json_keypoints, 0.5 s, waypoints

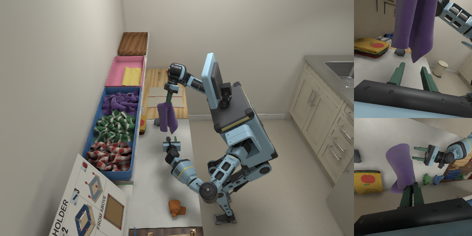R 496 -59 390, 25 37 -90, -40 88 25, 6. L 476 34 156, -1 -98 -18, -100 1 2, 42. Base. Camera 524 1316 1348, -5 -78 -62, -100 5 2
{"right": {"points": [465.6, -103.3, 497.7, 500.9, -70.5, 387.1, 490.7, -47.8, 393.5]}, "left": {"points": [477.2, 151.6, 177.5, 445.0, 33.8, 156.5, 506.7, 33.3, 155.5]}, "base": [0.0, 0.0, 0.000]}

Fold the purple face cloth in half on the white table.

{"right": {"points": [465.4, -103.4, 497.9, 500.8, -70.7, 387.2, 490.5, -47.8, 393.7]}, "left": {"points": [469.9, 143.5, 163.2, 437.8, 24.8, 147.9, 499.5, 24.3, 146.9]}, "base": [-0.1, 0.1, 0.000]}
